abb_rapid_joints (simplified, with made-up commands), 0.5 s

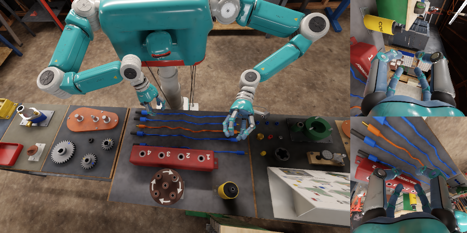R joints 73 30 -66 121 67 -87 20, 352 -6 1013, 20 25 -95, 12 95 28, 41, tips 0 -28 123, 27 0 123, 0 27 123, -27 0 123. L joints 24 80 -46 132 -19 -38 -29, 491 298 1067, 94 -30 -19, 35 76 55, 41, tips 0 27 123, 27 0 123, 0 -27 123, -27 0 123. Torso joints 512. Base. Camera 708 143 1628, -45 -9 -89, -5 100 -8
T_ROB_R: MoveAbsJ [72.8,30.3,-65.9,120.8,66.5,-86.7,19.7], v10, fine, tool0;
T_ROB_R: g_MoveTo 41.4;
T_ROB_R: Set_thumb [0.0,-27.7,122.8];
T_ROB_R: Set_index [27.1,0.0,123.4];
T_ROB_R: Set_middle [0.0,27.1,123.4];
T_ROB_R: Set_ring [-27.1,0.0,123.4];
T_ROB_L: MoveAbsJ [24.4,80.4,-46.5,131.9,-18.9,-38.2,-28.9], v10, fine, tool0;
T_ROB_L: g_MoveTo 41.0;
T_ROB_L: Set_thumb [0.0,27.3,123.2];
T_ROB_L: Set_index [27.0,0.0,123.1];
T_ROB_L: Set_middle [0.0,-27.2,123.2];
T_ROB_L: Set_ring [-27.2,0.0,123.2];
Set_torso [511.8];
Set_base [0.0,0.0,0.0];

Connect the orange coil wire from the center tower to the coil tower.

T_ROB_R: MoveAbsJ [74.7,29.7,-75.3,115.9,68.6,-87.6,-3.8], v150, fine, tool0;
T_ROB_R: Set_thumb [0.0,-28.2,123.1];
T_ROB_R: Set_index [26.9,0.0,123.5];
T_ROB_R: Set_middle [0.0,26.9,123.5];
T_ROB_R: Set_ring [-26.9,0.0,123.5];
T_ROB_L: MoveAbsJ [45.7,81.1,-64.8,133.0,30.8,-56.6,-54.8], v200, fine, tool0;
T_ROB_L: Set_thumb [0.0,27.8,123.7];
T_ROB_L: Set_index [27.1,0.0,123.2];
T_ROB_L: Set_middle [0.0,-26.8,123.6];
T_ROB_L: Set_ring [-26.8,0.0,123.6];
